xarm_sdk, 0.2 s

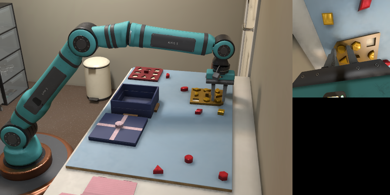R 957 232 39, 0 0 -100, -98 -18 0, 33. Base. Camera 1129 -1039 695, -32 83 -46, 93 36 -1
arm.set_servo_cartesian([957.1, 232.2, 38.9, -180.0, -0.2, -79.4])
arm.set_gripper_position(255)
base.move(0.0, 0.0, 0.0)

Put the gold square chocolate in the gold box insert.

arm.set_servo_cartesian([957.2, 231.1, 53.0, -180.0, -0.2, -79.4])
base.move(0.1, -0.2, 0.0)
